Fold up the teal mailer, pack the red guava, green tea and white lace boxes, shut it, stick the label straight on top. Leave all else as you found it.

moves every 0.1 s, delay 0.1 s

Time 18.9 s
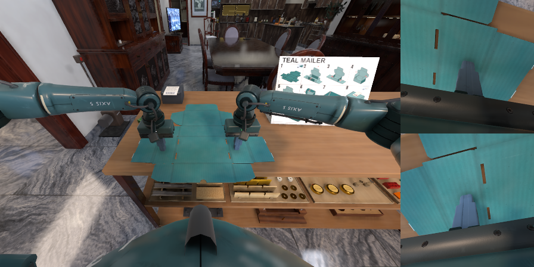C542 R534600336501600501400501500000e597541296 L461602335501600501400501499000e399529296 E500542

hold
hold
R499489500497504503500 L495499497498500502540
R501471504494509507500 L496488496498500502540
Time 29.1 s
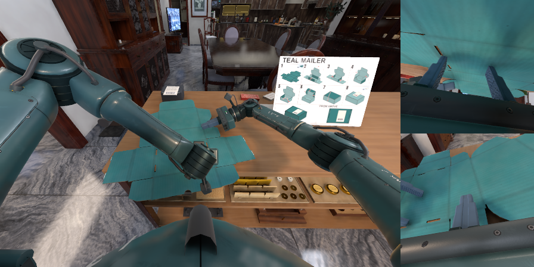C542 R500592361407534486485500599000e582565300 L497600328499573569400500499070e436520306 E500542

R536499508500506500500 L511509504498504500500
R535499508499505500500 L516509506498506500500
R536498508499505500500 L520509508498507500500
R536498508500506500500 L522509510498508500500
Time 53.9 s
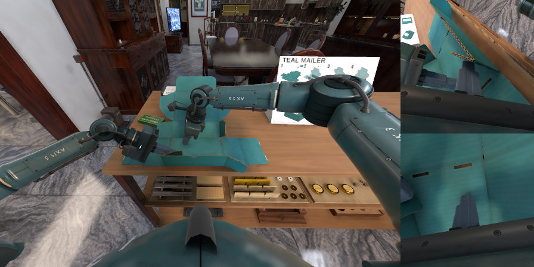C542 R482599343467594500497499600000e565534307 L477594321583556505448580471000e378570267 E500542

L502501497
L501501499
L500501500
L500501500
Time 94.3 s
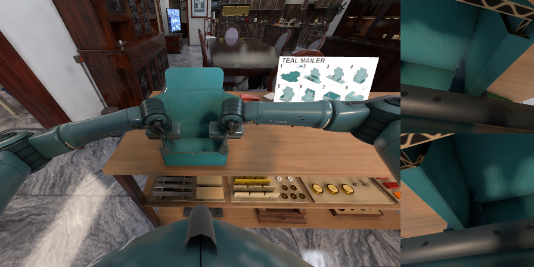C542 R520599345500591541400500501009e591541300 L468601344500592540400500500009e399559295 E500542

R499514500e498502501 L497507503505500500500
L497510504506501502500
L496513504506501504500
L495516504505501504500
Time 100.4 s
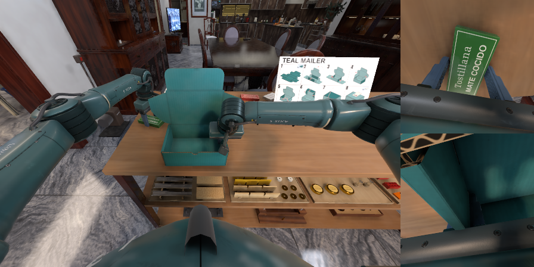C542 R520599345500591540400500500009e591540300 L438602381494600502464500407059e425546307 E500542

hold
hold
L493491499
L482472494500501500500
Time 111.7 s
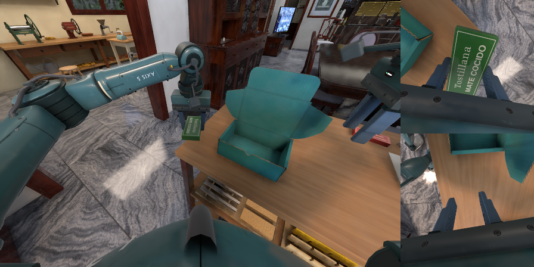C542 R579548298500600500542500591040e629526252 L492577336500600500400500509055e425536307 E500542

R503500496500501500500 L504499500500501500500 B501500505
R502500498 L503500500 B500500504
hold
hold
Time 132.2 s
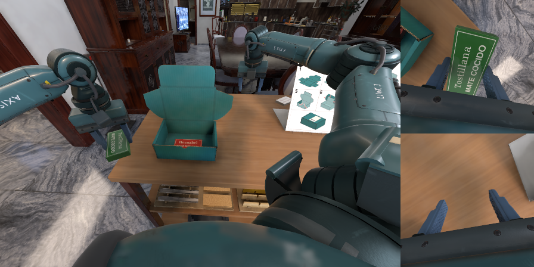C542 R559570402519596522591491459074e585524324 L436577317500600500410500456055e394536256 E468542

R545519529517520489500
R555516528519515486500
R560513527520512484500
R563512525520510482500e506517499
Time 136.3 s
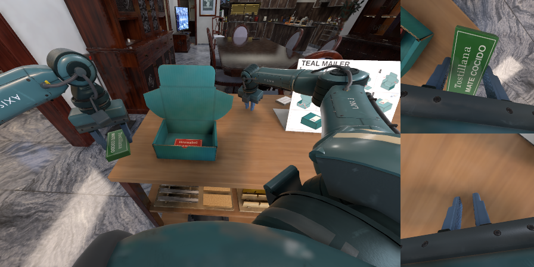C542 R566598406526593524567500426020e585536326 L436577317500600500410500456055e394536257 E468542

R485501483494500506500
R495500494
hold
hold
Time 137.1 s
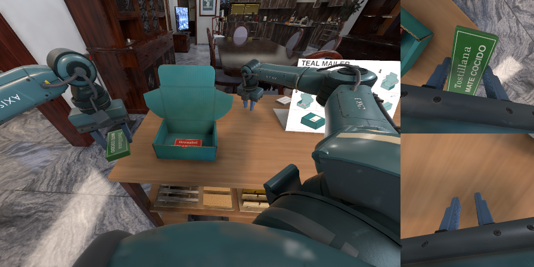C542 R565593404526594523567500425031e586535325 L436577317500600500410500456055e394536257 E468542

R553497538516502481540
R555500534516502481533
R557503525515504482500
R560506516514505483500
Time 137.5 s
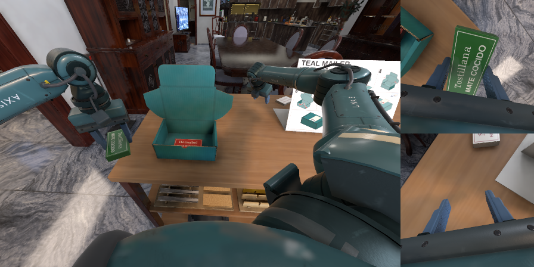C542 R587591419549577540564499423067e584536326 L436577317500600500410500456055e394536257 E468542

R562508509513506484500
R559508506511506485500
R536505503507504490500
R513502501
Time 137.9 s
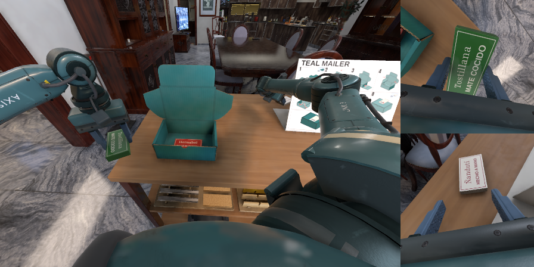C542 R612594423568556547557500418082e584541327 L436576317500600500410500456055e394536257 E468542

hold
R500501500
hold
R501501501
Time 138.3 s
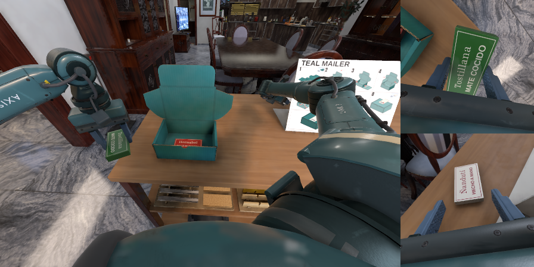C542 R615594424571552547555500417082e584542327 L436577317500600500410500456055e394536257 E468542

R505505503501500499500
R510509505502500497500
R513511507502500497500
R513509508502500498500
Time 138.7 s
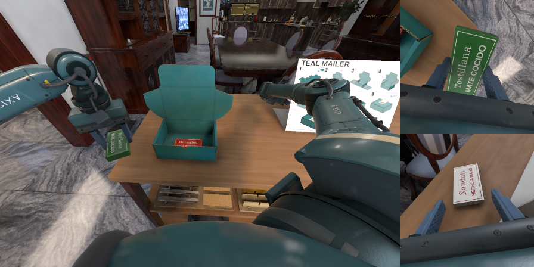C542 R617596425572550548555500417082e582544328 L436577317500600500410500456055e394536257 E468542

R512506507
R510503506
R506502503500500499500
R502501501
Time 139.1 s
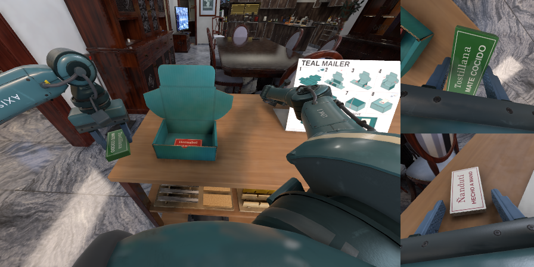C542 R622599428573548549555500417082e577549330 L436577317500600500410500456055e394536257 E468542

hold
hold
R500501500500500500464
hold
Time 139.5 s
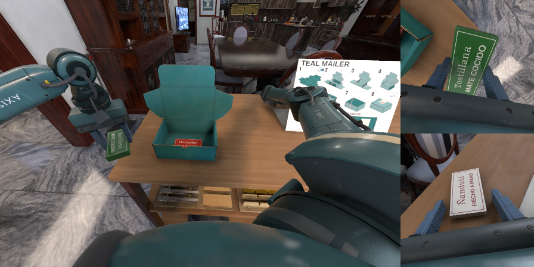C542 R623599428573547549555500417081e576550330 L436577317500600500410500456055e394536257 E468542

hold
hold
hold
hold
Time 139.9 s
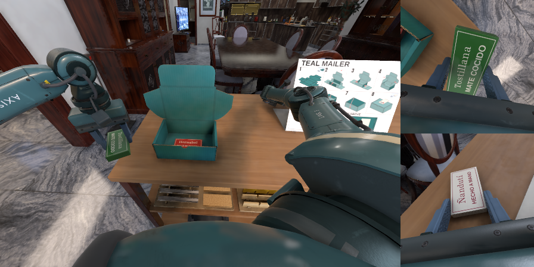C542 R623599428573547549555500417056e576550330 L436577317500600500410500456055e394536257 E468542

R499499500
R487492500
R473486500500499500500
R462487500500497500500
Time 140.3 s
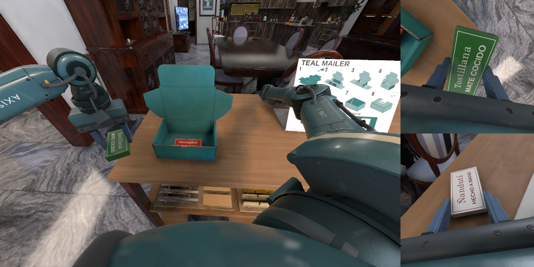C542 R619597428573547549555500417055e577548330 L436577317500600500410500456055e394536256 E468542

R460493498500496500500e503485501
R459497497500496500500
R460498493500496500500
R462499487500496500500
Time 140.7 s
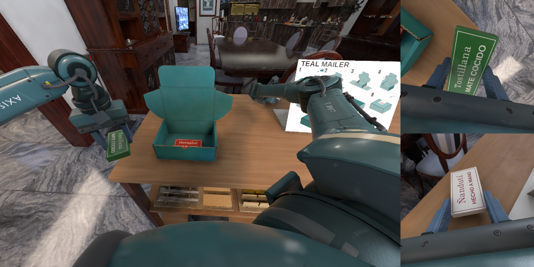C542 R602595427571547553560500420055e579542330 L436577317500600500410500456055e394536257 E468542

R465499481500495501500
R467500478500495501500
R467501476500495500500
R467503475499494500500
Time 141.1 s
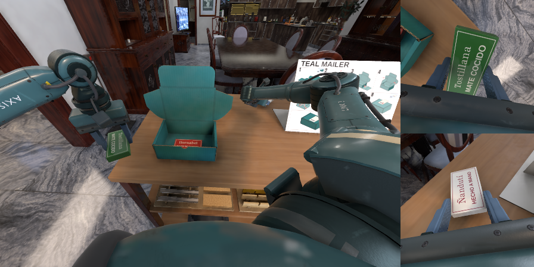C542 R587594419566548558565501424055e584539327 L436577317500600500410500456055e394536257 E468542

R470506474499494500500
R477511477500495500500e504499497
R483516482500496500500
R491512490
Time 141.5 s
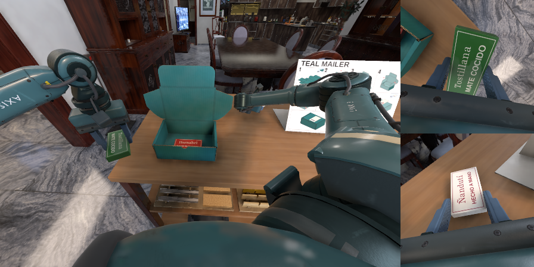C542 R576597409562547563571500430055e587538324 L436577317500600500410500456055e394536257 E468542

hold
hold
hold
R501501500499500500521
hold
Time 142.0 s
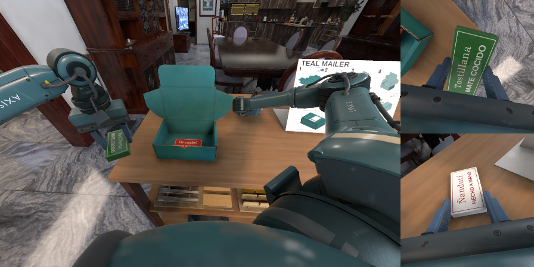C542 R574599408561547564572500431055e587539325 L436577317500600500410500456055e394536257 E468542

hold
hold
hold
hold
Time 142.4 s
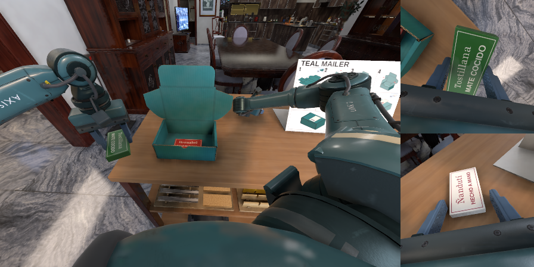C542 R575599407561547563572500431076e588539325 L436577317500600500410500456055e394536257 E468542

R502500503496500504500
R505496505488501511500
R507494507481501518500
R506495506478500521500
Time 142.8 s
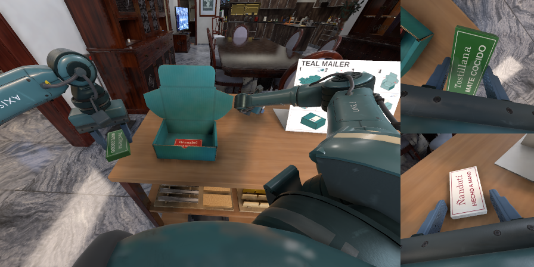C542 R576598408558556559572500430076e589538323 L436577317500600500410500456055e394536256 E468542

R505499505478500521500
R505502505478501521500
R504503505479500521500
R503505504482500518500
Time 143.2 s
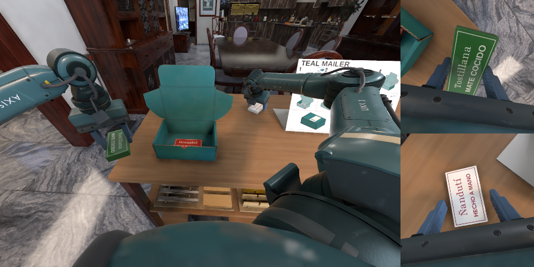C542 R578598411536586536572499430076e589536323 L436577317500600500410500456055e394536257 E468542

R502505502486500513500
R500505501492500508500
R500504500496500504500
hold
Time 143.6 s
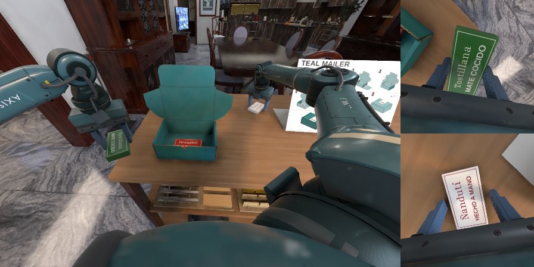C542 R579599412517597517572500431076e581538328 L436577317500600500410500456055e394536256 E468542

hold
hold
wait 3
R501499500
hold
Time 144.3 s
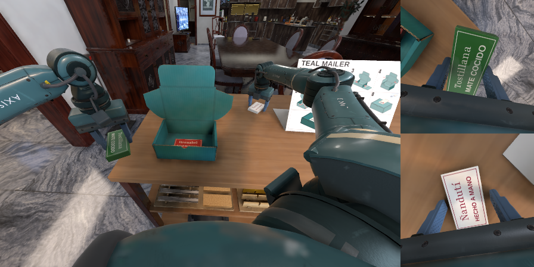C542 R579600412516597516572500431076e580538329 L436577317500600500410500456055e394536257 E468542

R501500500
hold
hold
R500500500500500500470
hold
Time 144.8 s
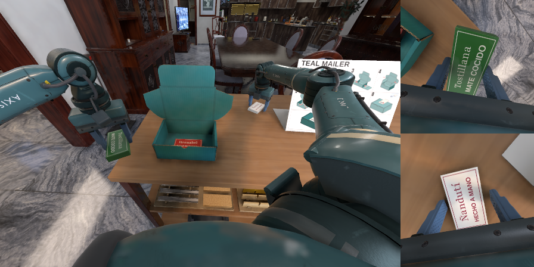C542 R579600412516597516572500431076e580538329 L436577317500600500410500456055e394536257 E468542

hold
hold
hold
hold
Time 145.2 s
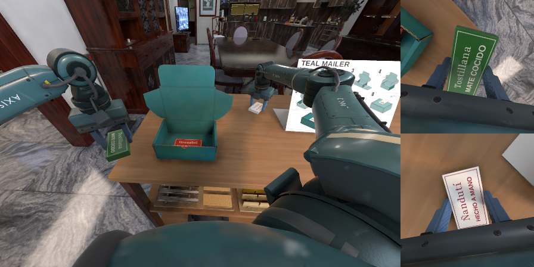C542 R579600412516597516572500431056e580538329 L436577317500600500410500456055e394536257 E468542

R499496500
R497476498500497500500
R493455495500494500500
R482452487500485500500
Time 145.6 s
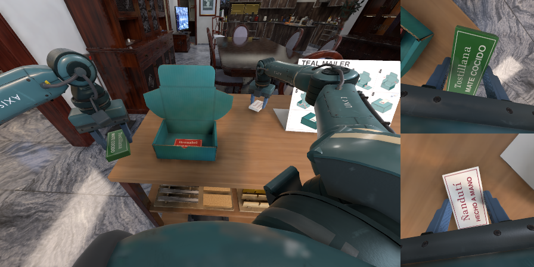C542 R578594411515597517574500433055e581537328 L436577317500600500410500456055e394536256 E468542

R472463480499476500500
R467473476499471500500e522492484
R466477475499471501500e518494486
R465479475499470501500e513496490
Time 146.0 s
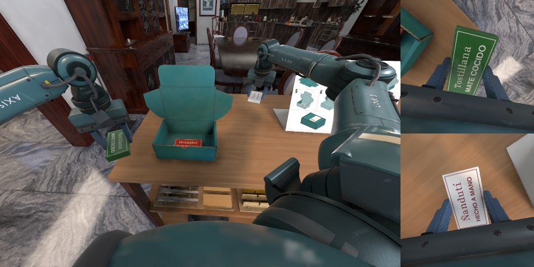C542 R567578403509597521592500461055e589531323 L436577317500600500410500456055e394536256 E468542

R465480475499470501500
R465479475499470500500
R466479475499471500500
R466479475499471501500
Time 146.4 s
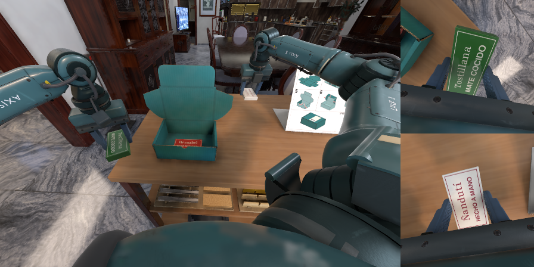C542 R553569393500597523600499503055e594530319 L436577317500600500410500456055e394536257 E468542

R466479474499471501500
R465478474499470501500
R467480475500472500500
R480488484500482500500
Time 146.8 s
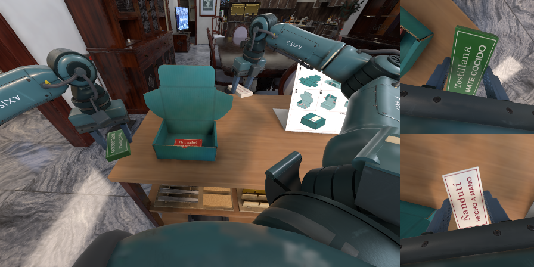C542 R539560382490597520590500544055e594529318 L436577317500600500410500456055e394536257 E468542

R492495494
hold
hold
B500500499
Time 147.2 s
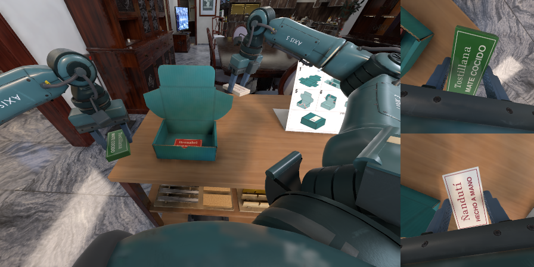C542 R535558379488597519584500554055e593528319 L436577317500600500410500456055e394536256 E468542

B500502493
B500505482
B500510467
B500514454
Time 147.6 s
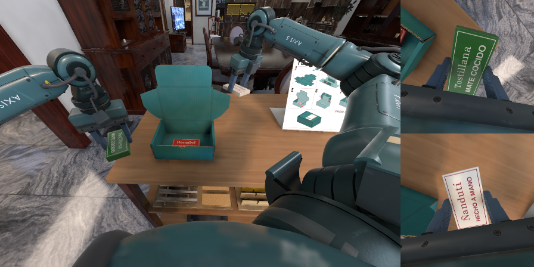C542 R535558379488597519585500553055e592528320 L436577317500600500410500456055e394536255 E468542

B500517442
B500519435
B501521428
R500500500 B501522424
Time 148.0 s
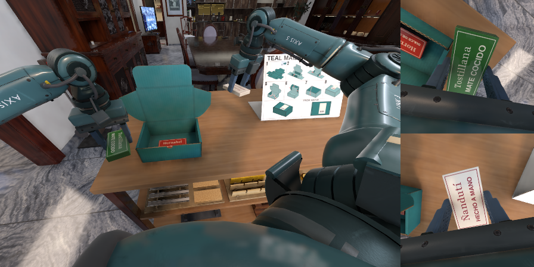C542 R535558379488597519585500553055e591528322 L436577317500600500410500456055e394536254 E468542

B501522422
B501521424
B501521427
B500519433
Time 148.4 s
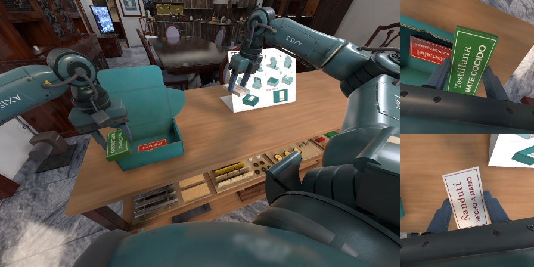C542 R535558379488597519585500553055e591528322 L436577317500600500410500456055e394536254 E468542

B500516443
B500513454
B500510466
B500506479
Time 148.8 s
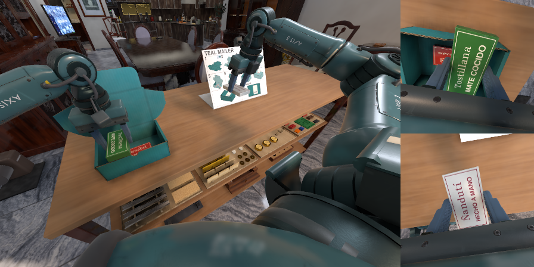C542 R535558379488597519585500553055e592528320 L436577317500600500410500456055e394536255 E468542

hold
hold
hold
hold
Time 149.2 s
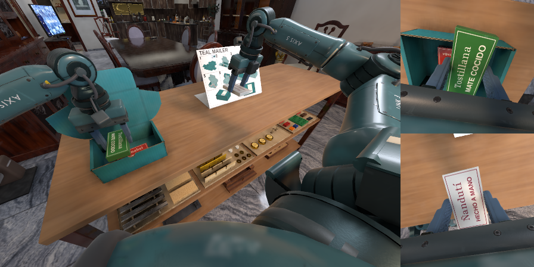C542 R535558379488597519585500553055e593528319 L436577317500600500410500456055e394536256 E468542

hold
E513500
E539500
E573500
E598500
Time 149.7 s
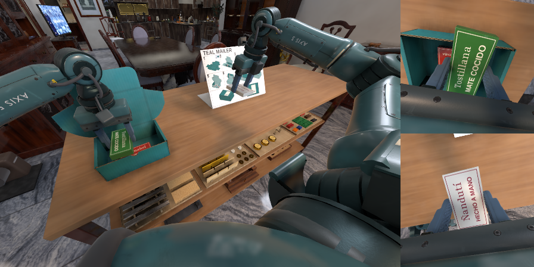C542 R542558377489597520587500549055e598528314 L440577320500600500408500460055e396536261 E471542

E605500
E591500
E559500
hold
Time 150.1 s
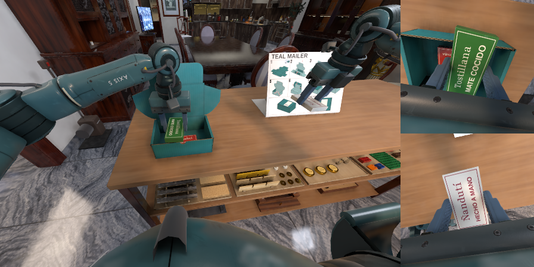C542 R599558347498597523599500511055e625528268 L482577335500600500400500499055e418536299 E494542

hold
hold
hold
hold
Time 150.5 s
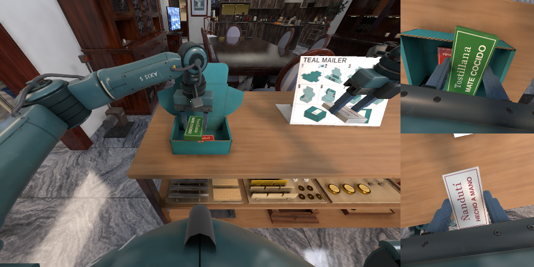C542 R611558336500597523600500500055e628528254 L494577336500600500400500510055e426536307 E500542

hold
R488502500500489500500 L501500502500488500500
R477505500500478500500 L502500503501477501500
R471506501500474500500 L503500504501472501500
R471506501500473501500 L503500504501472501500
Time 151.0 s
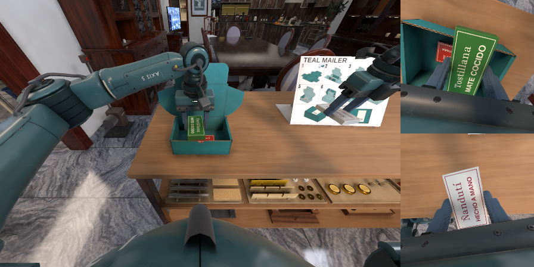C542 R605560336496597522598499520055e628528255 L495577337499600501401499489055e427536307 E500542

R472506500500473501500 L503500504501472500500
R472506500500473501500 L503500504501472500500
R472506500500473500500 L503501504501471501500
R472506500499474500500 L503501504501471501500
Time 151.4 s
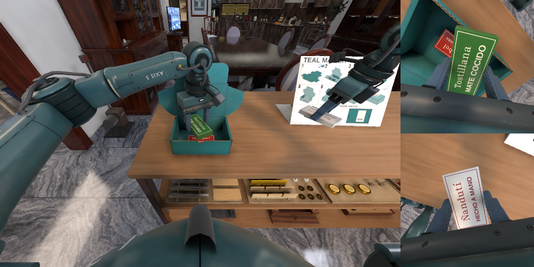C542 R593562336487597519583500556055e627528258 L496577339498600502413499450055e430535307 E500542

R472507500499474500500e494496512 L503500504501471501500
R472506499500473501500e494495511 L503500504501472501500
R472505499500473501500 L503501503501472501500
R472506499500473500500 L503501503501471500500
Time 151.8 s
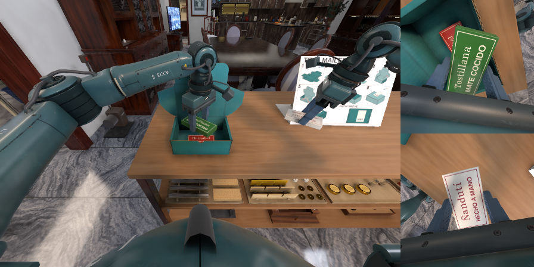C542 R581565336481597513555500583055e625527263 L497577340495600502441499419055e433535308 E500542

R473506500500474500500 L502500504501471500500
R473506499500474501500 L503500504501472501500
R473506499500474501500 L503500503501472501500
R475506499500475500500 L503500503501474501500
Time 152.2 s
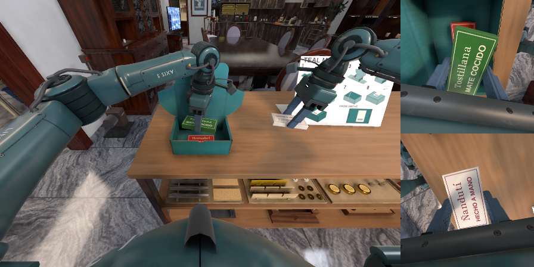C542 R570567336478597505520500598055e621527269 L498577342493600501479500402055e435534308 E500542

R484503500500484500500 L501500502500483500500
R494501500
L500500500500499500500
hold
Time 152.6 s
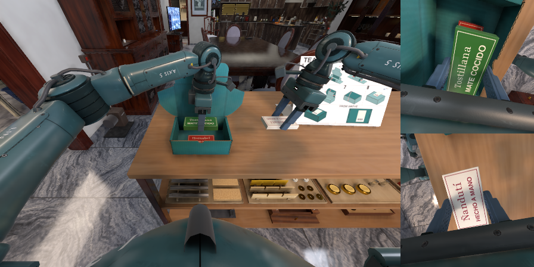C542 R564569336478597500501500600055e618527274 L499577343493600500499500400055e437534308 E500542

L500502500
L500514500
L500528500
L500536500
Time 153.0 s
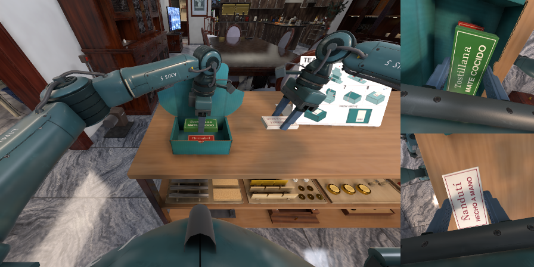C542 R564569336477597501501500600055e618527274 L499581343493600500499500400055e437535308 E500542

L500535501
L500529500
L500520500
L500510500
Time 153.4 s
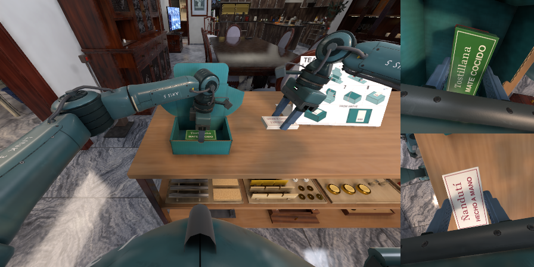C542 R564569336478597501501500600055e618527274 L499595343493600500499500400055e436542308 E500542

L500504500
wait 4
L500499500
hold
hold
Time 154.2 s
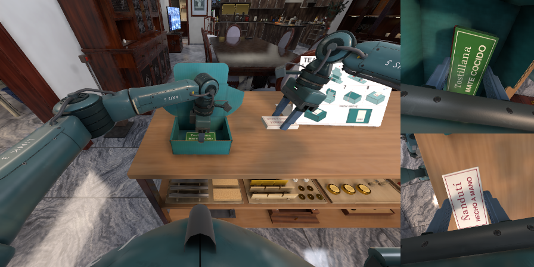C542 R564569336478597501501500600055e618527274 L499596343493600500499500400055e436544308 E500542

hold
L500499500500500500519
hold
hold
hold
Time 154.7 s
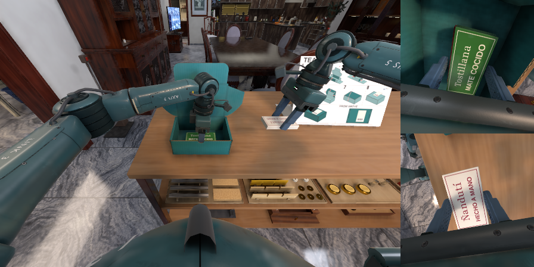C542 R564569336478597501501500600055e618527274 L499596343493600500499500400072e436543308 E500542

hold
hold
L500487500
L500462500
L492444500
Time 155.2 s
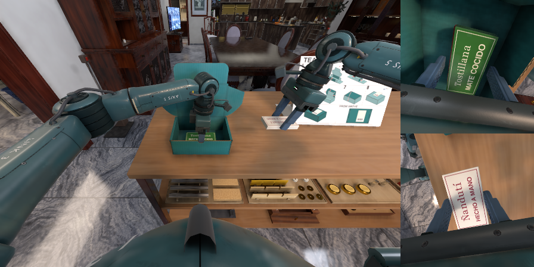C542 R564569336478597501501500600055e618527274 L499594343493600500499500400074e436543308 E500542

L478444499500500499500e481466496
R500500500 L461455500500499499500e465471492
L448466501500499498500e454472487
L442473501e450478483
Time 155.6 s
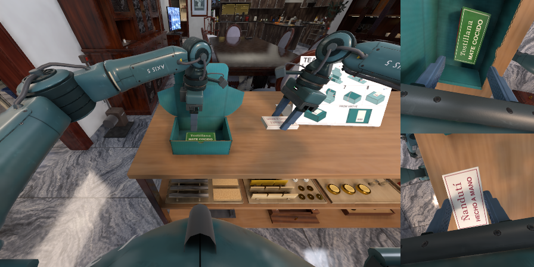C542 R564569336477597501501500600055e618527274 L490573343494600501500501400074e429530307 E500542

L441476500500500498500
R486501502 L441477500500500498500e455486478
R462505505 L441477500500499498500e458486475
R443507507 L440475501e463489475
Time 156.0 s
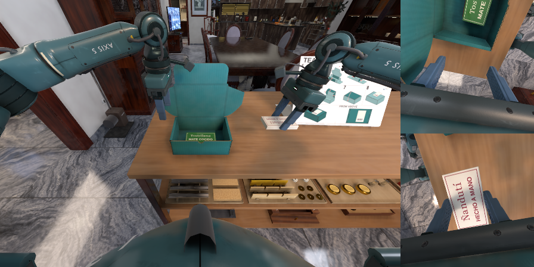C542 R562569336477597501501500600055e617527275 L466563343497600501500501400074e408523299 E500542

R437507507500499500500 L440476501500500499500e468489475
R437507507 L453481501500500499500e476489478
R438507508e461493530 L477491500e489493488
R438507508
